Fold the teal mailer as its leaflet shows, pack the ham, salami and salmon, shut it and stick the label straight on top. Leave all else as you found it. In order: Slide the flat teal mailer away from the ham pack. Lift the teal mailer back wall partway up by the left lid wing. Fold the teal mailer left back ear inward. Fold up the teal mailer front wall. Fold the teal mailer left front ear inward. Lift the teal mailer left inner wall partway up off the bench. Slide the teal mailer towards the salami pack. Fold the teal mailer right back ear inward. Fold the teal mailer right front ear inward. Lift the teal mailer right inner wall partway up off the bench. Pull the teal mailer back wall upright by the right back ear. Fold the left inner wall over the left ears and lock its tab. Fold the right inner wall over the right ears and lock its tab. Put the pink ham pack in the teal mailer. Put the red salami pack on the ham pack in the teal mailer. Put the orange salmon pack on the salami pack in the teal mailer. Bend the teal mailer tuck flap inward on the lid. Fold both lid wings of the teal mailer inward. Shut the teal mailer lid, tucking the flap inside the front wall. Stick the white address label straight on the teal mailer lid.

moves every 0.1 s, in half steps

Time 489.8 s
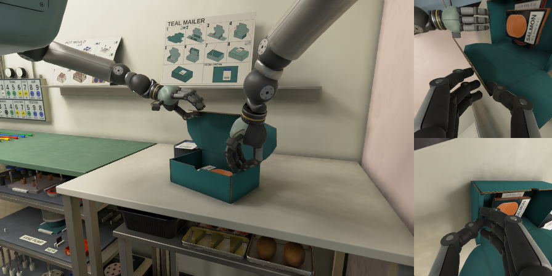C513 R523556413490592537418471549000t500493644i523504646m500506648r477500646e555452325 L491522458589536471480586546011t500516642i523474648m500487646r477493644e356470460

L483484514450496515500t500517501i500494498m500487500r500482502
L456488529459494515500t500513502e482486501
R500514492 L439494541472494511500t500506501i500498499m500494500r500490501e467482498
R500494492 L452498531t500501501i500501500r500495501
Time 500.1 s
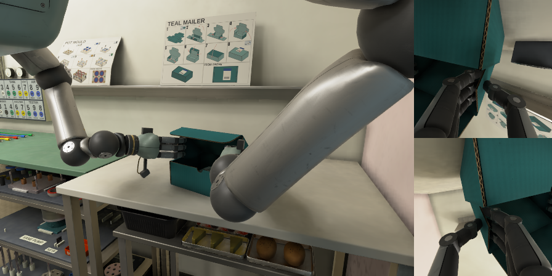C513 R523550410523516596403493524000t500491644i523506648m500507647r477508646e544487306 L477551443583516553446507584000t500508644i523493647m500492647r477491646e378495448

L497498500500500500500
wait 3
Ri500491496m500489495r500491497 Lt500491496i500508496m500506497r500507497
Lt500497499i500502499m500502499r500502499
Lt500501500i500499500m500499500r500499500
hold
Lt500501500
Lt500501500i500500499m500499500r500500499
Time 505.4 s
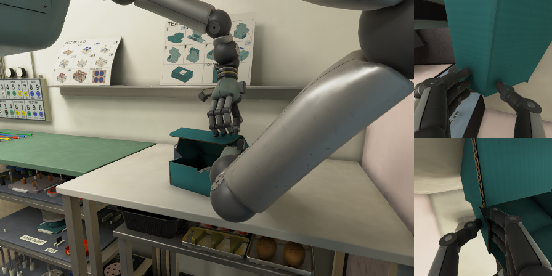C513 R523551410523516596403493524000t500491644i523505647m500506647r477508646e544487306 L514533415502593463557530577045t500532645i523469647m500469647r477469647e439434434

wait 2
Rt500508497i500493497m500492497r500495499 L496498499
Rt500502499i500498499m500498499r500499499 Li500500501
Rt500499500i500501500m500501500r500501500
hold
Rt500499500i500501500m500501500
Rt500499500r500501500
Rt500496500i500503500m500503500r500504500
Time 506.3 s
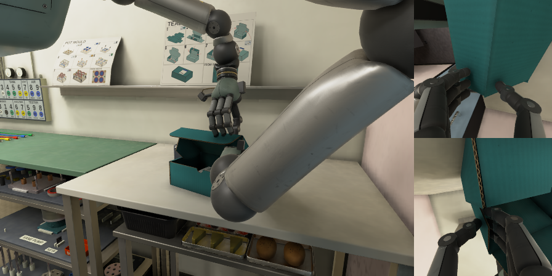C513 R523551410523517596403492524002t500489644i523507648m500508647r477509647e544487306 L514533415502593463557530577045t500532645i523468647m500469647r477469647e439434434

Rt500493500i500507499m500507499r500506500
Rt500492500i500508499r500504500
Rt500496500m500504500
Rt500499500r500501500 Li500501499
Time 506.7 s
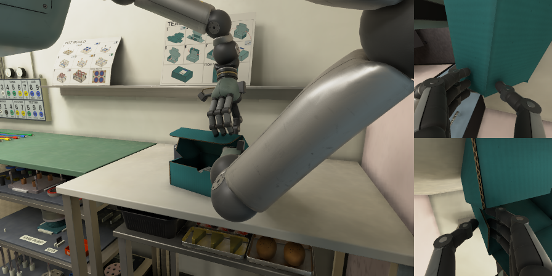C513 R523551410523518596403493524014t500483644i523513647m500514646r477514647e544487306 L514533415502593463557530577045t500532645i523468647m500469647r477469647e439434434

Rt500501500i500501500
R493498493500498500500t500498501i500503500m500504500r500504500
R480502474499494501500t500495501i500506500m500506500r500506500 Li500501500
R469506457499488504500t500495500
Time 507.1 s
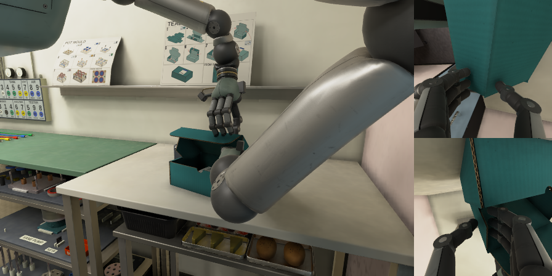C513 R522552408520518596403492522019t500481645i523518647m500518647r477518647e544486304 L514533415502593463557530577045t500532645i523468646m500469647r477469647e439434434

R463508449497486506500
R472506449493488507500 L496500499501500499500
R500494460480492517500e519442448
R526484469466498525500e526408432 L497498500
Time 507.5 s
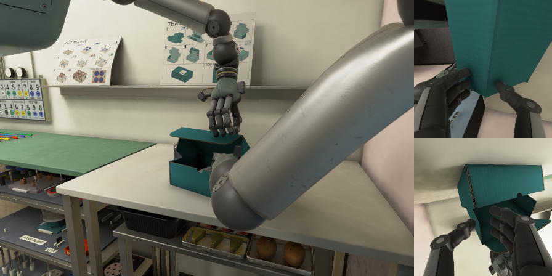C513 R517553398511526596402486515026t500477645i523521647m500521647r477521647e546480295 L514533415503593463557529577045t500532645i523469646m500469647r477469647e439434434

R534480472460500528500
R534480472460500528500 L496500499501500499500
R534482472460500528500 L493504496504498496500
R538486487462500530500t500502500i500497500m500497500r500497500 L493506493510498493500
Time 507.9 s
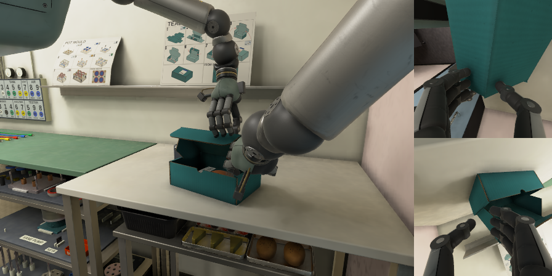C513 R525549391503555584407470522026t500477645i523521647m500521647r477521647e549459281 L514534415504593464557527578045t500532645i523469646m500469647r477469647e438434435

R551498529467502535500t500505500i500494500m500494500r500495500 L492508491511500492500i500500501e490486510
R563510570473506538500t500509500r500495500 L493508493511500492500e491490508
R572514589476508538500t500504500i500494500m500494500r500495500 L493508493511500492500
R570516591476508538500t500504500i500494500m500495500r500495500 L493508493511498492500
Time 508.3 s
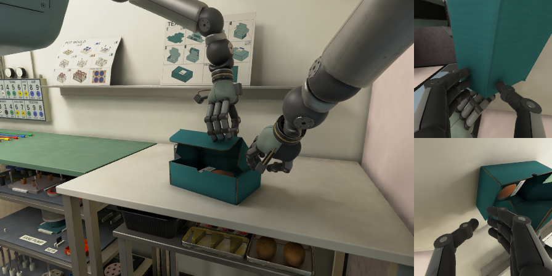C513 R538551403489569571419452534014t500483645i523515647m500515647r477516647e552456290 L513535413510596473558517580046t500533645i523469647m500469647r477469647e436432438

R566516587474508539500t500501500i500499500m500499500r500499500e518508615 L492508491511498492500
R563514584476508538500t500506499i500497499m500497499r500498499e511510627 L492506491510500493500
R560514581477508537500t500501500m500498500r500498500e499516630 L494502494506500494500
R551518579479508535500m500499500r500499500e485524636
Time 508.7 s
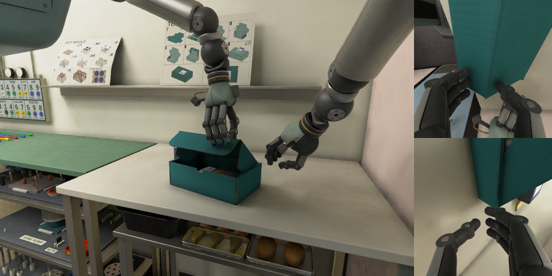C513 R553555421471575559438438548008t500487644i523512646m500512647r477513646e555459316 L512537412515597480558508581046t500533645i523469647m500469647r477469647e434431439

R518526581480508531500t500505498i500496499m500496499r500496499
R484538581483508528500t500500501i500500501m500499500r500499500 Li500501499
R450544569490506516500t500502500i500499500m500498500r500499500
R430542552t500505498i500497499m500497499r500497499
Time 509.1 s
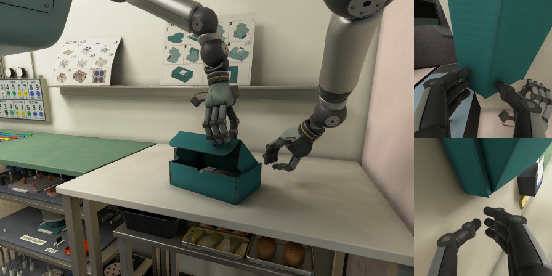C513 R553562436458574553453433558005t500488644i523510647m500510646r477511646e547467341 L512537412515597479558509581046t500533645i523468647m500469647r477469647e434431439

R446524520t500500501i500501500m500501500r500500501
R473504493 Li500502500
R487498482
R489498483
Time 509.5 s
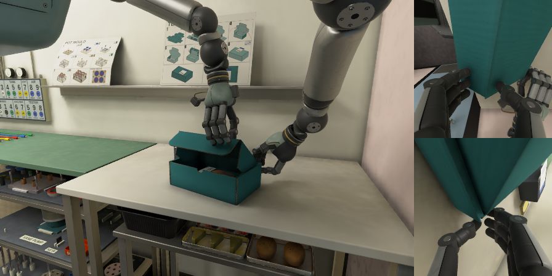C513 R543566439459574553454433558005t500488645i523511646m500510646r477511647e547469341 L512537412515597479558508581046t500533645i523469646m500469647r477469647e434431439

R490498490
Rr500500499
hold
hold
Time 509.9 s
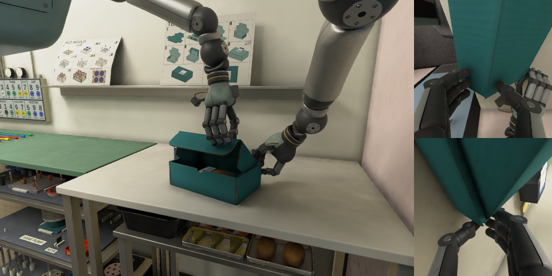C513 R542566438459574553454433558006t500487645i523511646m500511646r477511647e547469339 L512537412515597479558509581046t500533645i523469647m500469647r477469647e434431439

L494506497511500492500
L493514493526500483500
L494516494528500480500
L496516499524500482500
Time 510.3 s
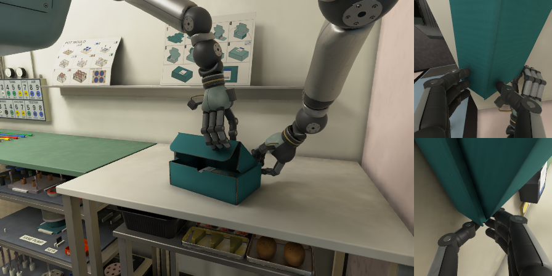C513 R542566438459574553454433558006t500487645i523511646m500511646r477511646e547469339 L512539412524597493558491581046t500533645i523469646m500469647r477469647e433430440

L500518503520500486500i500501500
L501520507516500487500
L504518510510500493500
L506514511504500496500
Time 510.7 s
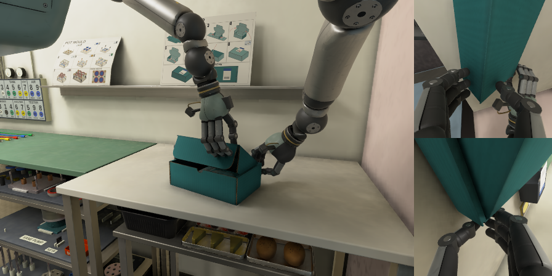C513 R542566438459574553454433558006t500487645i523511647m500511646r477511646e547469339 L513543413532595503556478580046t500533645i523468646m500469647r477469647e434431439

L506514511i500503500
L504512513500500500500i500504500
L504510510
R497498497 L503510508i500505500
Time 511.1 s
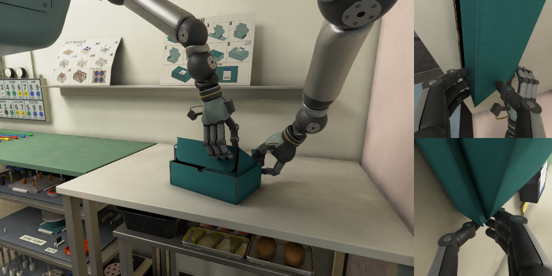C513 R542566438459574553454433558006t500487645i523511647m500511646r477511646e547469340 L514546415532595504556478580047t500533645i523467647m500468647r477469647e435433439

L500512503506502494500i500506500
Ri500499500 L494516497513502490500
L492518491517500486500i500506500m500502500e500528503
L490516490520500486500i500506500e503532500
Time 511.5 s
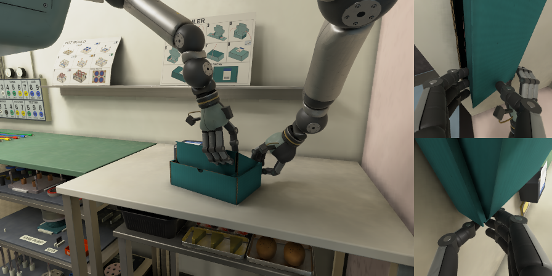C513 R543566438459574553454433558006t500487645i523512647m500511646r477511646e547469340 L514548414536593509556471578047t500533645i523467647m500468647r477468647e435436439

L487516487520500486500i500506500m500502500e506532497
L486514486517500489500e504534499
L490506490510500493500m500500499e500528503
L494502497504500496500m500499500e500514503
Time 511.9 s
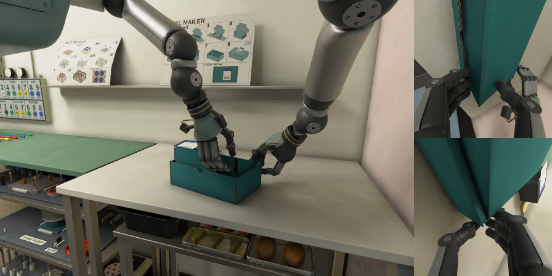C513 R543566438459574553454433558006t500487645i523511647m500511646r477511646e547469339 L512551411544588520553457573045t500533645i523471647m500470646r477468647e436442439

Lm500499500
hold
L497500500499500501500i500502500
Ri500499499 L492502491491500506500
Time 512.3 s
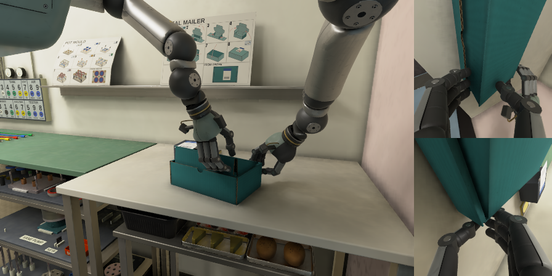C513 R543566438459574553454433558006t500487645i523511647m500511646r477511646e547469339 L511551411544587520552457573046t500533645i523471647m500469646r477468647e436442439

L486504486483502511500
L489508489472502520500i500500499
L494510497463500525500i500498500
L499510504462500527500i500497500
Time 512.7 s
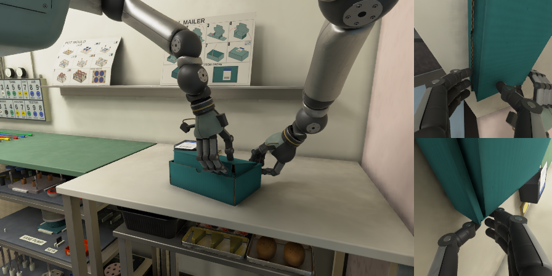C513 R542566438459574553454433558006t500487645i523510646m500511646r477511646e547469339 L510553409532595503557478579047t500533645i523472646m500469646r477468647e433444441

L501510504465500527500
Ri500501500 L501510504469500522500t500499500
L500508503472500520500
L499506501474500517500
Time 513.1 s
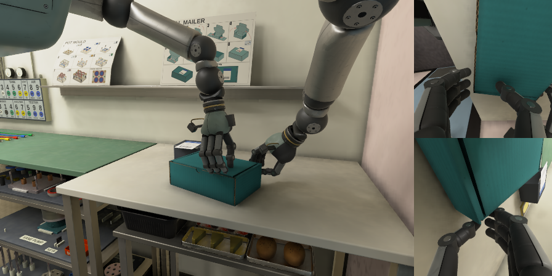C513 R542567438459574553454433558006t500487645i523511646m500511646r477511646e547469339 L510555409515597480558508581046t500533645i523470646m500469646r477468647e434448440

R497494500 L499508501479500515500
R500486506 L497508500483500511500
R504472510 L494508497489500508500
R504440507 L493510496491500506500
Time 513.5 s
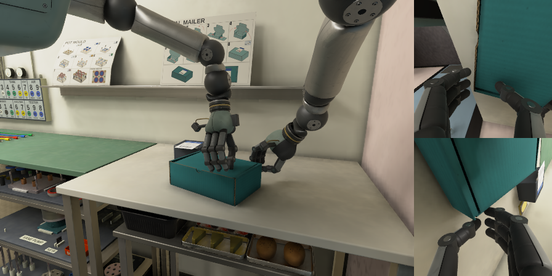C513 R543564439459574553454433558006t500487645i523511646m500511646r477511646e548468340 L511555410507595468557522579045t500532644i523470646m500469646r477468647e437451436

R500418500500496500500t500498499i500502500m500502500r500502500 L494506494t500501501
R499434493504480487500t500495499i500505500m500505500r500505500e513450499 L493482493
R496470487509464477500t500492499i500508500m500508500r500508500 L490456496500498503500t500500501i500501500m500501500r500502500
R494486486511456472500t500489500i500510500m500511500r500510500 L477452517500480503500t500495500i500505500m500505500r500505500
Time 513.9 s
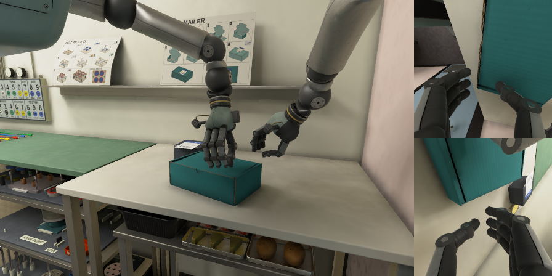C513 R544551438458576549441436549014t500484644i523515646m500515646r477515646e551458338 L510551410506594467556524579046t500532645i523470646m500469646r477469647e437448437

R493490484510454470500t500488500i500511500m500512500r500512500 L460468537497462506500r500505500
R492488486510456470500t500488500i500512500m500512500r500512500 L452480545497454506500t500495500i500505500m500505500r500505500
R493488487511456472500t500488500i500512500m500512500r500512500 L453482546497452506500t500498500i500501500m500501500r500501500e442496549
R496488484511456472500t500488500i500512500m500512500r500512500 L455484542499452507500t500493498i500503499m500503499r500504499
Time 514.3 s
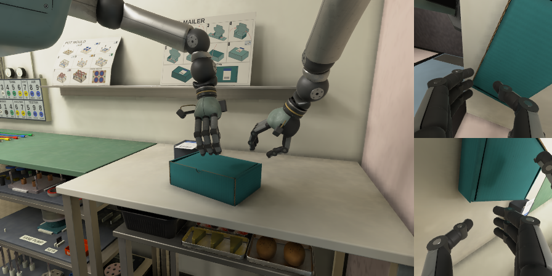C513 R543550436460581543418447523038t500472645i523527646m500527647r477527646e551452340 L503546417512594468531527591036t500528645i523475646m500474646r477474647e423447449

R496488482511454469500t500487500i500512500m500511500r500512500 L456484544499450507500t500499500i500499500m500499500r500501500
R494488483511456469500t500487500i500512500m500511500r500512500 L456488544497452506500t500494499i500503500m500503500r500503500
R494490486511456472500t500487500i500512500m500512500r500511500 L455492545497452506500t500501501i500500501m500500501r500500501
R494490486511456472500t500487500i500511500m500512500r500511500 L455496548499452507500t500498500i500501500m500501500r500501500
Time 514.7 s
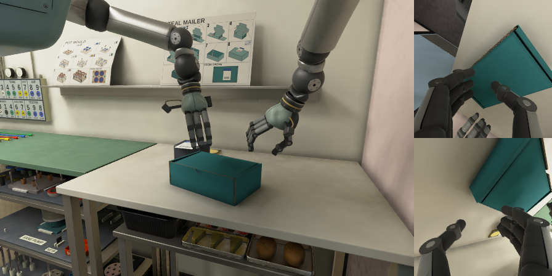C513 R542548432465586537406469484069t500456645i523543646m500543647r477543646e551445340 L493543429519594473490529595030t500523644i523476646m500476646r477476647e409448458

R496488484510456470500t500488500i500511500m500512500r500511500 L455498548499452507500t500502501
R497488483510456470500t500488500i500511500m500511500r500512500e501482501 L456500546497452506500
R499488484511456472500t500487500i500512500m500511500r500512500e500496494 L456500546497452506500
R500490483511454472500t500487500i500512500m500511500r500512500 L456498546499452507500t500501500
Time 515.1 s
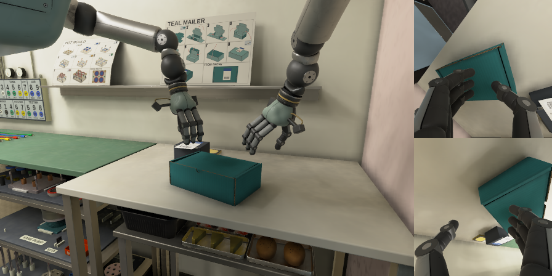C513 R542546429473590534413492452097t500442645i523557647m500557647r477557647e552440339 L484544440523595479455529584031t500525645i523477646m500476646r477476646e397449462

R501490484510454470500t500488500i500511500m500512500r500511500e501492496 L457498545499452507500
R506490489511456469500t500489500i500509501m500510500r500511500e501492496 L459498546499452507500
R510492493511460472500t500492501i500509500m500508500r500509500e501492496 L457498548499452507500
R507496496507474484500t500496501i500506500m500506500e497494506 L459498546497452506500
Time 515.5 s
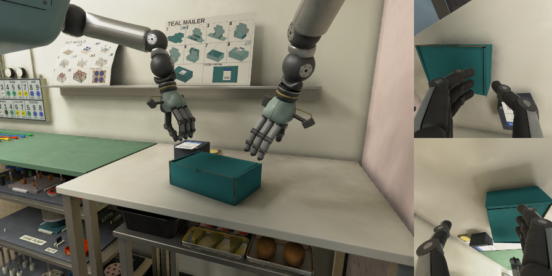C513 R544544426482592534434514426125t500429645i523571647m500571647r477572647e553438336 L475543451524596487426527562032t500525645i523477646m500476646r477476646e387450464

Rt500496500m500503500e497500508 L456502544497452506500
Rt500497499 L457496548499452507500
L459498546499452507500
L459498546499452507500
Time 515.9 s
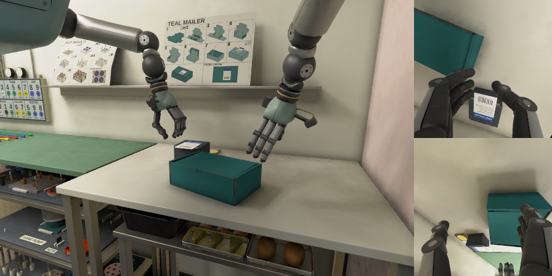C513 R545544426482592534438516424126t500425645i523574647m500574647r477574647e553437337 L466543461523597494408524530032t500525645i523477646m500476646r477476646e378451465

L462498544500456506500
L476498527500472503500
hold
hold
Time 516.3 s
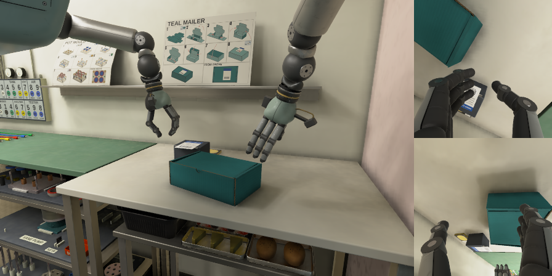C513 R545544426482592534437516424126t500425645i523574647m500574647r477574647e553437337 L461543468521598498403521509032t500525645i523477646m500476646r477476646e374451466

hold
hold
hold
L499498496
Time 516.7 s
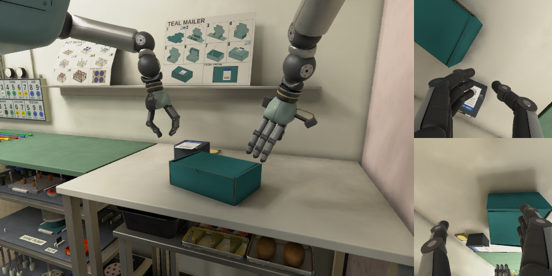C513 R545544426482592534437516424126t500425645i523574647m500574647r477574647e553437337 L461543467521598498403521510032t500525645i523477646m500476646r477476646e375451466

hold
L500498497
hold
hold
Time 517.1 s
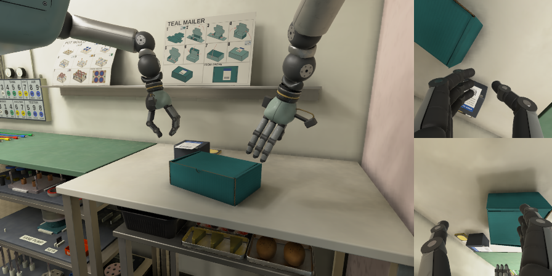C513 R545544426482592534437516424126t500425645i523574647m500574647r477574647e553437337 L462543467521598498403521510032t500525645i523477646m500476646r477476646e375451466

B499500500
B490500500
R497496497 B476500500
B465500500
